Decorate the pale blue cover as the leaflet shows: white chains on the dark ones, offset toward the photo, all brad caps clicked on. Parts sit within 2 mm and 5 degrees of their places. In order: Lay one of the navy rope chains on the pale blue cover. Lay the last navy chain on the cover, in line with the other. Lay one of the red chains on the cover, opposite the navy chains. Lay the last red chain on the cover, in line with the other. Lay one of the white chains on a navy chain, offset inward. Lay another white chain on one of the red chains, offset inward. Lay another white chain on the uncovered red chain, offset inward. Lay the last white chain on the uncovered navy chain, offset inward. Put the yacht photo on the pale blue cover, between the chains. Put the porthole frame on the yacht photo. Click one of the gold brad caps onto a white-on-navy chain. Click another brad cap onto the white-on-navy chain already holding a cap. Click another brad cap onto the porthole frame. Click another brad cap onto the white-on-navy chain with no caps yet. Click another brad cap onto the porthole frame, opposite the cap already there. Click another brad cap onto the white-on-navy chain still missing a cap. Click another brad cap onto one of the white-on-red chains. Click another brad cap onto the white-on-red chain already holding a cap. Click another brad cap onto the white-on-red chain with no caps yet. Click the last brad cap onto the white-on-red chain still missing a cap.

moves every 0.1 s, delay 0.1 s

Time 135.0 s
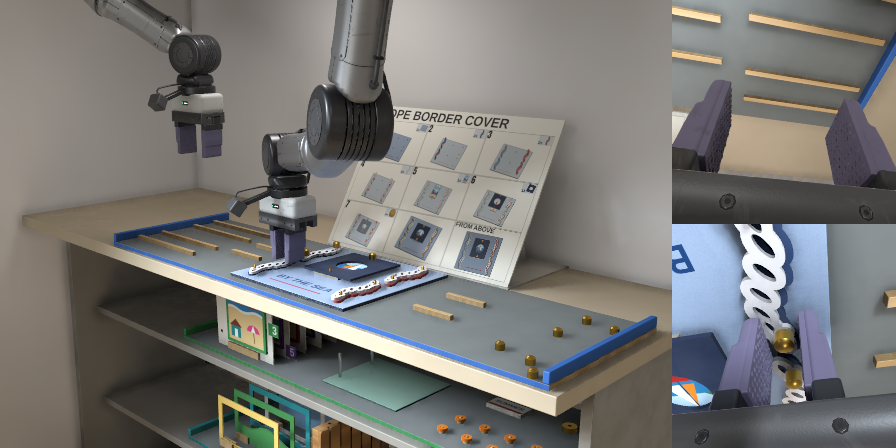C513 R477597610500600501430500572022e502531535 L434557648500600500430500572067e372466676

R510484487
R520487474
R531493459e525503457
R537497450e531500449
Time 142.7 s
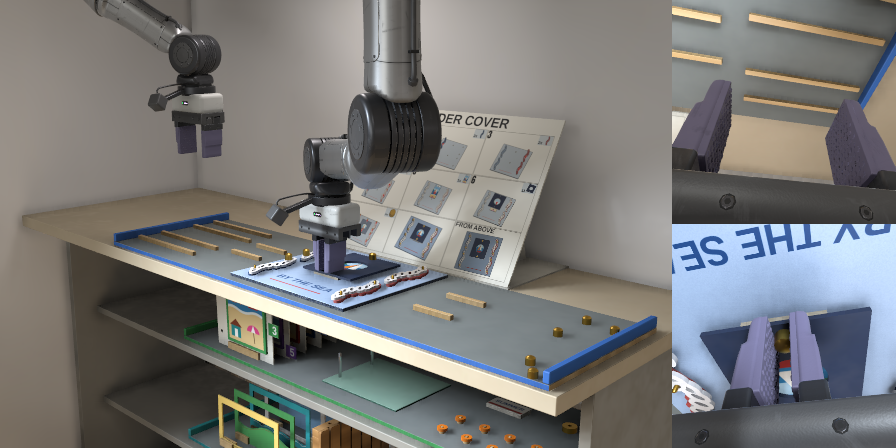C513 R495598592500600500430500572012e515531515 L434557648500600500430500572067e372466676

hold
hold
R500503500
R500501500500500500510
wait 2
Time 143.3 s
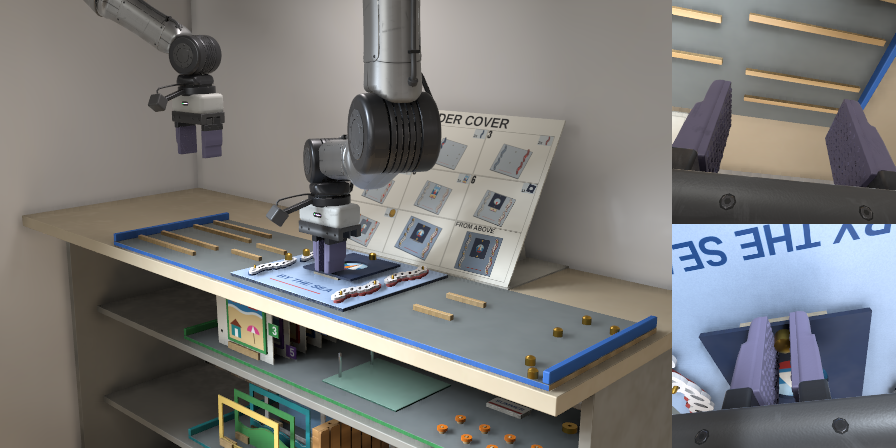C513 R495598592500600500430500572013e515532515 L434557648500600500430500572067e372466676

R500500500
hold
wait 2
R500494500
R502488498
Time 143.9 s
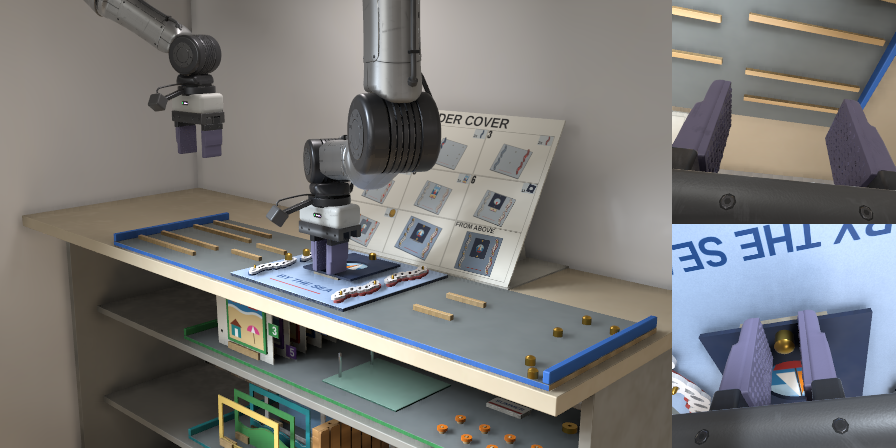C513 R495598592500600500430500572022e515531515 L434557648500600500430500572067e372466676

R511485491
R523486481
R536491469e527492468
R544496461e534488461
